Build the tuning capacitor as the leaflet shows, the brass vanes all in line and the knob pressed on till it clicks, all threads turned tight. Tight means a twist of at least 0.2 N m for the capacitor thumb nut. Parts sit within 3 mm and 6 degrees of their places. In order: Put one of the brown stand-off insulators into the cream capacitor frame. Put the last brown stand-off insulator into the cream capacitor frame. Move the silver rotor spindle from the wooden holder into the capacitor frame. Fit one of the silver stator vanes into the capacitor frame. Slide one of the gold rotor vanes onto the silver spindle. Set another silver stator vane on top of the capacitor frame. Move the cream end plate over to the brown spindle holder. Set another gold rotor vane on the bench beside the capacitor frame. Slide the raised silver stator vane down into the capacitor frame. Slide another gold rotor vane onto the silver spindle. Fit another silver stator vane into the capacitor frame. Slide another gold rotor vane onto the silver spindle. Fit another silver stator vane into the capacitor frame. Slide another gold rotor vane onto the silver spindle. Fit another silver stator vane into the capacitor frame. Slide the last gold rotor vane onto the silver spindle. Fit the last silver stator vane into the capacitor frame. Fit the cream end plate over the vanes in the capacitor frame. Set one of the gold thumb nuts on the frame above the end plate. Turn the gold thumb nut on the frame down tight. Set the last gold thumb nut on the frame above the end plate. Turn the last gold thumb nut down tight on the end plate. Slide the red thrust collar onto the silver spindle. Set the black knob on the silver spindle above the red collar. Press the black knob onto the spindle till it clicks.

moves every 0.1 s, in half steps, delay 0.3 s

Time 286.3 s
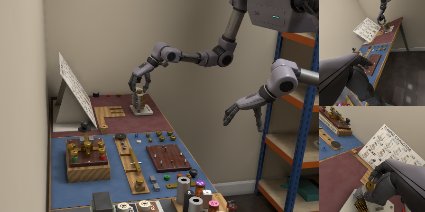C520 R482648706495600500411495454032t515523624i523570626m505571625r489540566l473538559e584608740 L581634574495600502591505458096t515512623i526395624m505394625r484394622l460398603e681593583

R496498498498390496500
R498496500498388496500
R498496500498390496500
R500496498498390496500
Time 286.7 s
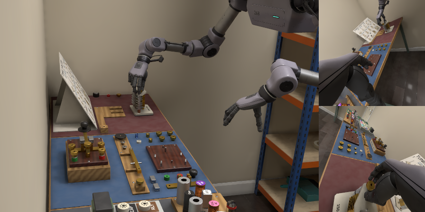C520 R483649707498600497476497403032t515523624i523570626m505571625r489540566l473538559e568600753 L581634574495600502591505458096t515512623i526395624m505394625r484394622l460398603e681593583

R500494494500410496500
R500496496500430498500
R502498498502456498500
R502498500502478498500
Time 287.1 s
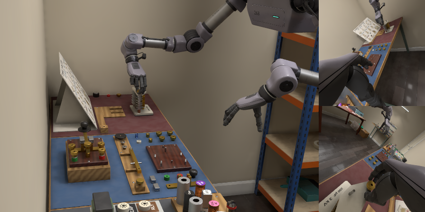C520 R482648707501600496545496411032t515523624i523570626m505571625r489540566l473538559e546591737 L581634574495600502591505458096t515512623i526395624m505394625r484394622l460398603e681593583

R500498500502490498500
hold
hold
R502500500
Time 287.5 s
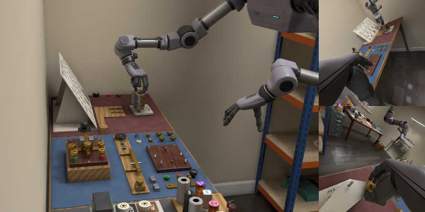C520 R482648707503600496575495434032t515523624i523570626m505571625r489540566l473538559e537584726 L581634574495600502591505458096t515512623i526395624m505394625r484394622l460398603e681593583

hold
hold
R500500498t500501500i500497500m500498500
R502500498500502500500t500504500i499494500m500495500
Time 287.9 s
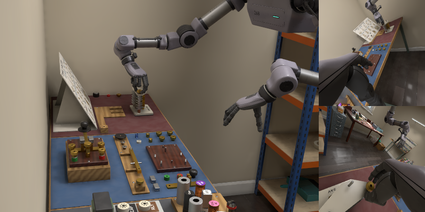C520 R482648707504600497575495434032t515523624i523570626m505571625r489540566l473538559e537583725 L581634574495600502591505458096t515512623i526395624m505394625r484394622l460398603e681593583

R502500498500508500500
R500500500498516500500t500504500i499494500m500495500
R500500502498534500500t500503500m500495500
R500500504500552500500i500498499m500499499
R500502504500572500500t500507498i500496498m500498498r500500498l500500499
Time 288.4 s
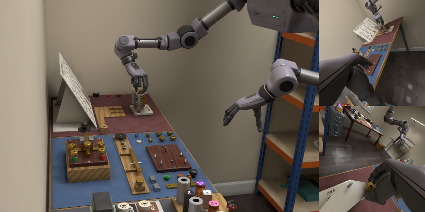C520 R483648706504600497574495432025t515526624i522565626m505567625r489540566l473538559e538584726 L581634574495600502591505458096t515512623i526395624m505394625r484394622l460398603e681593583

R500500502500588502500t501512497i499493498m500496498r500500497l500500497
R502500502498594502500t501511497i499493498m500495498
R502500502498594502500t502511497i499491498m500494498r500500497
R500500500498592500500m500493498r500500497l500500498
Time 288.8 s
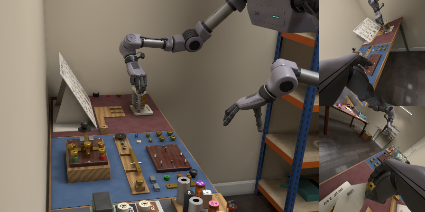C520 R483648706503600496551495414021t515528624i522564626m505564625r489540566l473538559e546591737 L581634574495600502591505458096t515512623i526395624m505394625r484394622l460398603e681593583

R502500500498592500500l500500498
R502500500500592502500m500494498r500500497l500500498
R502500500500592502500l500501498
R502500500500594502500
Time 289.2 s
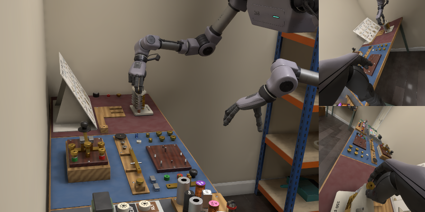C520 R483648706499600496475496403018t514530624i522563625m505563624r489540562l473538556e564598752 L581634574495600502591505458096t515512623i526395624m505394625r484394622l460398603e681593583

R502500500500594502500r500501497l500501498
R502500500502594502500
R502500500502592502500
R502500500502594500500i499491497r500501499l500501499
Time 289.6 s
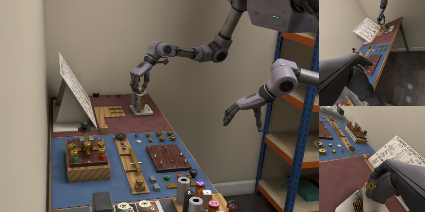C520 R483648706497600496424495436018t515530624i522563626m505563625r489540559l473538553e580606747 L581634574495600502591505458096t515512623i526395624m505394625r484394622l460398603e681593583

R502500498504594500500
R502500498504594500500
R502500498502594500500
R502500498502596500500
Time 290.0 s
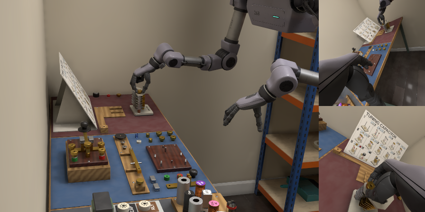C520 R483648706495600499401495509018t515531624i522563626m505563625r488542556l472539552e587610728 L581634574495600502591505458096t515512623i526395624m505394625r484394622l460398603e681593583

R502500498502594498500
R502500498502594498500
R502500498502594498500
R500500498502594498500
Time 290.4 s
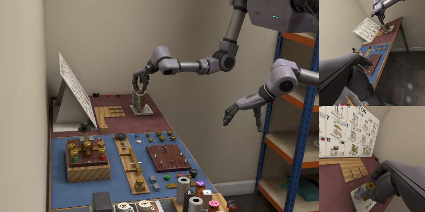C520 R483648706496600503430495572018t515530624i522563626m505563625r488542556l472540551e580608711 L581634574495600502591505458096t515512623i526395624m505394625r484394622l460398603e681593583

R500500498502590498500
R502498500502574498500
R502498502500558498500
R502498500500534500500t501509498i499492498m500496499r500501500
